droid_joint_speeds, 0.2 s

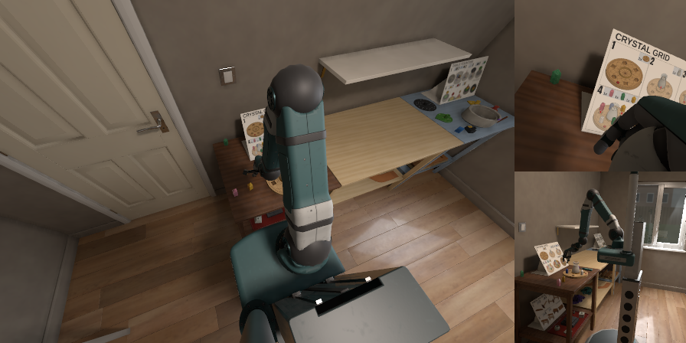R joints 3 31 144 -38 25, 478 5 940, 16 25 -96, 92 -39 6, 20, tips 16 22 125, 15 72 125, 6 44 74. Torso joints 721. Base. Head -19 56. Camera 7 150 1661, 53 -18 -83, -32 -95 0

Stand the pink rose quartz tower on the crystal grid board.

[-0.38, -0.04, -0.12, 0.29, -0.33, 0.78, 0.000, 0.000, 0.000, 0.000, 0.000, 0.000, 0.000, 0.000, 0.000, 0.000, 0.000, 0.000, 0.00, 0.00, 0.00]
